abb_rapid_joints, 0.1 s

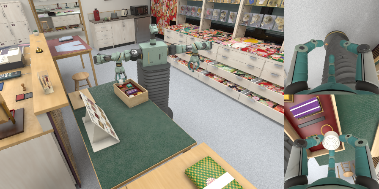R joints 55 90 -34 136 -125 131 -62, 281 -409 179, 4 -3 -100, -47 -88 1, 43, tips 0 -32 147, 27 15 146, -23 13 146. L joints 108 72 -86 132 -117 127 -11, 330 330 200, 0 1 -100, 89 -46 0, 50, tips 0 33 146, 28 -17 147, -29 -16 146. Torso joints 303. Base. Camera 1774 -549 972, -82 19 -55, 25 97 -4
T_ROB_R: MoveAbsJ [55.2,90.0,-34.0,136.3,-125.4,131.1,-62.3], vmax, fine, tool0;
T_ROB_R: g_MoveTo 43.5;
T_ROB_R: Set_thumb [0.0,-32.2,146.9];
T_ROB_R: Set_index [26.9,14.7,145.9];
T_ROB_R: Set_middle [-22.7,13.4,146.5];
T_ROB_L: MoveAbsJ [107.8,71.9,-86.2,132.0,-117.4,127.3,-10.6], vmax, fine, tool0;
T_ROB_L: g_MoveTo 50.0;
T_ROB_L: Set_thumb [0.0,33.2,146.5];
T_ROB_L: Set_index [28.4,-16.6,146.6];
T_ROB_L: Set_middle [-28.5,-16.4,146.3];
Set_torso [303.3];
Set_base [0.0,0.0,0.0];

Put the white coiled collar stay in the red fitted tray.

T_ROB_R: MoveAbsJ [54.4,90.3,-34.5,136.9,-124.1,128.4,-70.8], vmax, fine, tool0;
T_ROB_R: g_MoveTo 28.9;
T_ROB_R: Set_thumb [0.0,-28.5,145.9];
T_ROB_R: Set_index [23.5,12.4,144.7];
T_ROB_R: Set_middle [-19.4,10.8,145.5];
T_ROB_L: g_MoveTo 50.1;
T_ROB_L: Set_thumb [0.0,33.9,146.4];
T_ROB_L: Set_index [28.3,-16.7,146.6];
T_ROB_L: Set_middle [-29.4,-16.8,146.6];
